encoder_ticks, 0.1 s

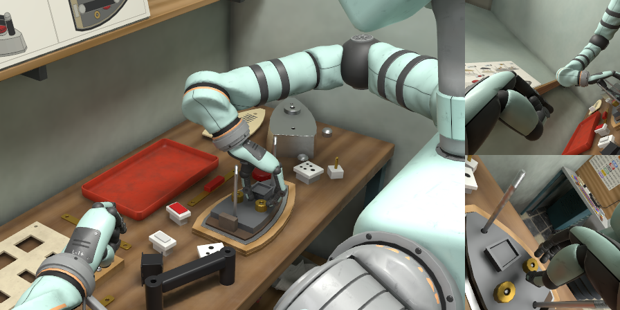R joints 85 53 -72 96 -123 141 -6, 434 -188 56, 0 0 -100, -96 -27 0, 23, tips 13 21 105, 20 57 105, 5 57 105. L joints 33 79 -35 125 13 24 47, 451 132 166, 34 -78 -53, -20 49 -85, 0, tips 18 -37 67, 15 -39 104, 5 -37 62. Torso joints 174. Base. Camera -43 596 650, 49 -72 -49, -82 -58 3
3010,2648,1228,3143,645,3657,1978,23,13,21,105,20,57,105,5,57,105,2422,2948,1648,3470,2200,2318,2581,0,18,-37,67,15,-39,104,5,-37,62,174,0,0,2048

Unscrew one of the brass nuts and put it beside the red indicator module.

2856,2663,1434,3138,682,3609,2284,23,13,21,105,20,57,105,5,57,105,2421,2948,1649,3471,2200,2317,2580,0,18,-37,67,15,-39,105,5,-36,62,174,0,0,2048
